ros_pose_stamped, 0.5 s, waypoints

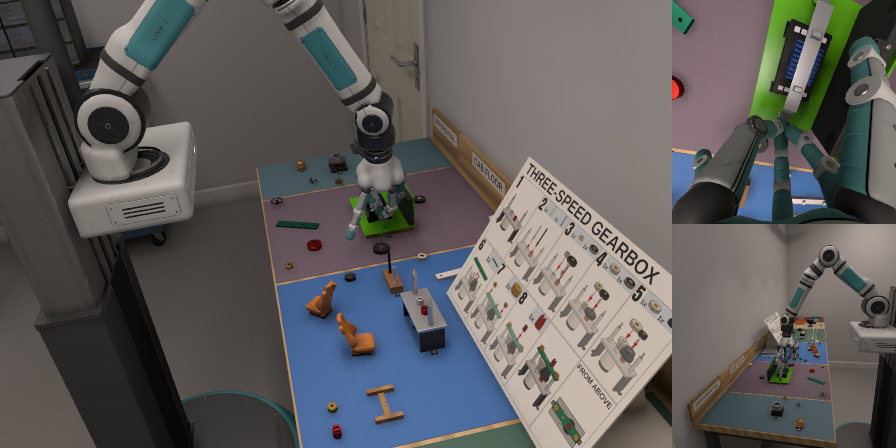R 549 38 63, 5 18 -98, 81 -59 -7, 1, tips 0 -8 146, 101 -33 139, 5 6 146, -8 4 146, -105 -34 137. Base. Camera 313 -1048 709, 10 85 -52, 98 -18 -11
pose: {position: {x: 0.5495, y: 0.0384, z: 0.0628}, orientation: {x: -0.889, y: -0.448, z: -0.063, w: 0.070}}
gripper: {position: 0.0006}
thumb: {thumb_x: 0.0000, thumb_y: -0.0079, thumb_z: 0.1464}
index: {index_x: 0.1005, index_y: -0.0327, index_z: 0.1389}
middle: {middle_x: 0.0047, middle_y: 0.0065, middle_z: 0.1462}
ring: {ring_x: -0.0080, ring_y: 0.0044, ring_z: 0.1460}
little: {little_x: -0.1046, little_y: -0.0338, little_z: 0.1365}
base: {forward: 0.0000, left: 0.0000, turn_left: 0.000}

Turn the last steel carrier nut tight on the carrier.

pose: {position: {x: 0.5500, y: 0.0414, z: 0.0656}, orientation: {x: -0.642, y: -0.761, z: -0.086, w: 0.040}}
gripper: {position: 0.0107}
thumb: {thumb_x: 0.0000, thumb_y: -0.0137, thumb_z: 0.1462}
index: {index_x: 0.1127, index_y: -0.0368, index_z: 0.1291}
middle: {middle_x: 0.0078, middle_y: 0.0105, middle_z: 0.1462}
ring: {ring_x: -0.0081, ring_y: 0.0105, ring_z: 0.1460}
little: {little_x: -0.1125, little_y: -0.0361, little_z: 0.1298}
base: {forward: -0.0003, left: -0.0006, turn_left: 0.000}
